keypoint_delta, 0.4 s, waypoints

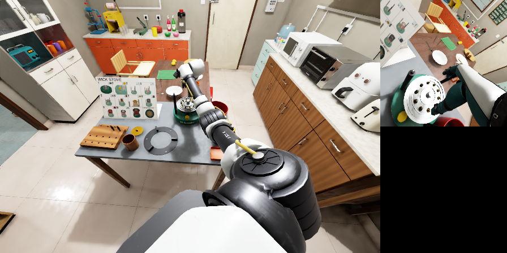R -19 481 731, 0 100 2, -35 -2 94, 92, tips 15 -6 125, 24 101 125, 6 100 126, -10 41 66, -21 39 59. Base. Head -41 49. Camera 713, 0 76 65, 100 0 0

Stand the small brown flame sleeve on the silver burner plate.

R438461468517499501480500494t500499500i500501500m500501500r500500499l500500499 B500500500
